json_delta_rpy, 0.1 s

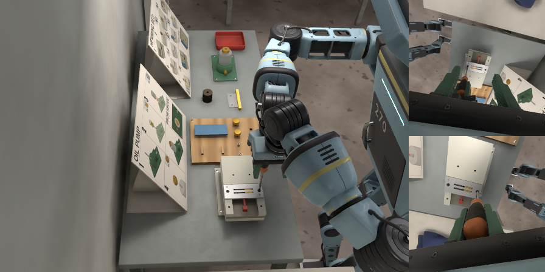R 431 24 222, 0 -1 -100, -89 -45 0, 29. L 452 164 346, 0 -9 -100, 100 0 0, 60. Base. Camera 667 791 1193, -5 -66 -75, -100 5 3

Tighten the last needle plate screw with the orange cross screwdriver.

{"right": {"position": {"x": -1.0, "y": 0.4, "z": 0.0}, "rotation": {"roll": -0.1, "pitch": -0.2, "yaw": -12.4}, "grip": 0.00}}
